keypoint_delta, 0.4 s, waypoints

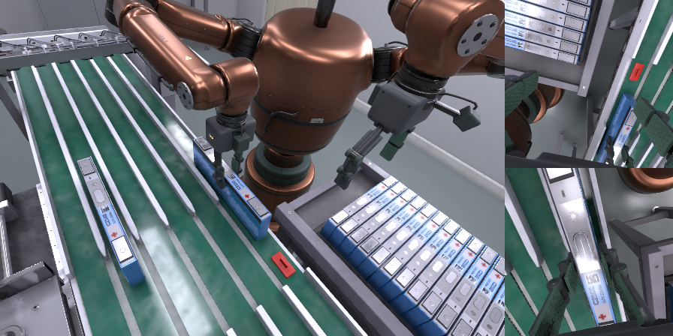R -8 501 454, 0 100 0, 80 0 60, 32. L 262 344 358, 0 100 0, -80 0 -60, 138. Camera 577, 8 71 70, 99 -11 0

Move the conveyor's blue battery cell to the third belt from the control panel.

R501481501526500518476500481 L500500500501499501501500501
